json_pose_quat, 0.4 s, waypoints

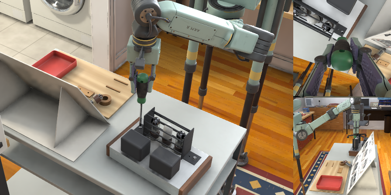R 730 -72 229, 0 0 -100, 31 -95 0, 31. Base. Camera 1631 356 1037, -69 -32 -65, -45 89 4
{"arm": {"position": [0.730, -0.072, 0.229], "rotation": [0.001, -0.987, -0.158, 0.000], "gripper": 0.031}, "base": [0.000, 0.000, 0.000]}

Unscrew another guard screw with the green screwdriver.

{"arm": {"position": [0.730, -0.074, 0.229], "rotation": [0.001, -0.949, 0.314, 0.000], "gripper": 0.019}}
